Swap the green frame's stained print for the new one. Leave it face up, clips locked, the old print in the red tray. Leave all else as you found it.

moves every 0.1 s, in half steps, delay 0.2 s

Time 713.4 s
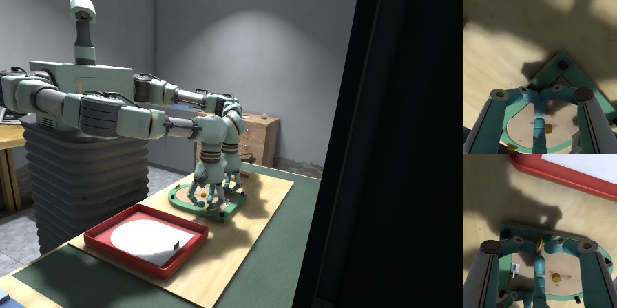C517 R490599438500600500423500564018t500484633i514508633m483508633e428530406 L504602470500600500577500436000t500510633i505494632m494496632e497536540

R400488618500476500500
R390494629500474500500m501500500
R389496632500474500500
R394496625500474500500
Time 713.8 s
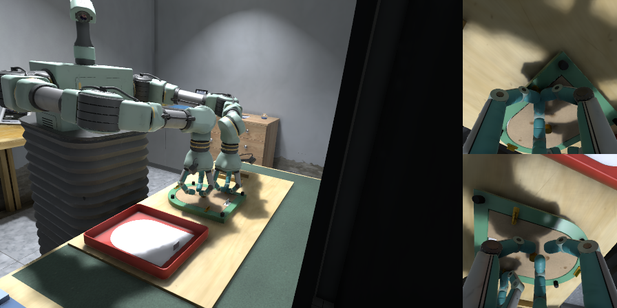C517 R477596455500600499416501554016t500484633i514508633m486508633e428527405 L504602470500600500577500436000t500510633i505494632m494496632e497536540

R415498601500478500500
R435498573500484500500
R461498542
R478498520
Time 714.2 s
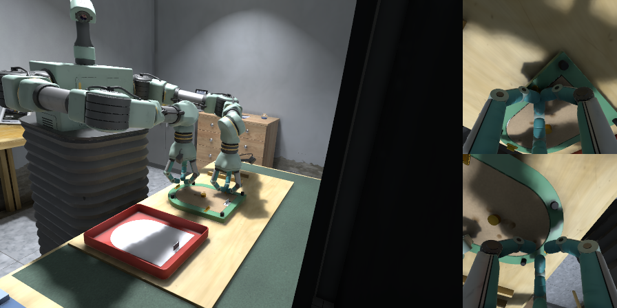C517 R463596472501600499410501544016t500484633i514508633m486508633e430527410 L504602470500600500577500436000t500510633i505494632m494496632e497536540

hold
hold
hold
hold
